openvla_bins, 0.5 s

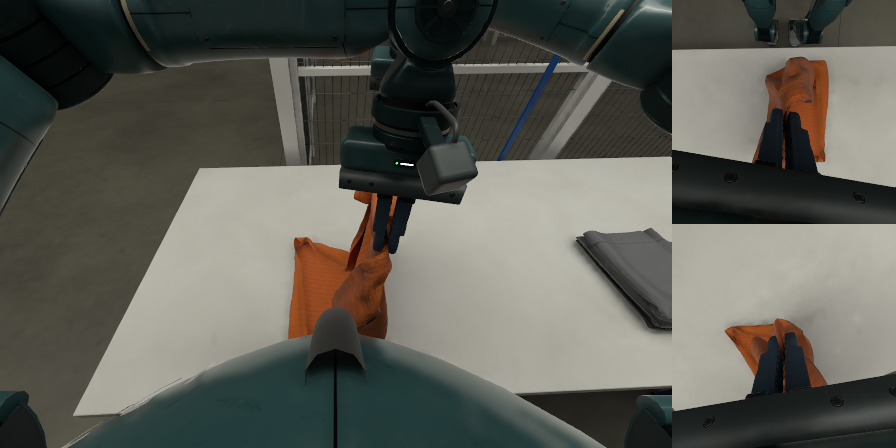R 115 -190 490, 3 53 85, 98 16 -13, 5. L 58 18 303, -4 78 62, -98 -15 13, 5. Base. Head 0 48. Camera 1422, 0 -67 -74

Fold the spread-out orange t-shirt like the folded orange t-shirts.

128 128 128 128 128 128 4 128 128 128 128 128 128 16 128 75 128 128 128
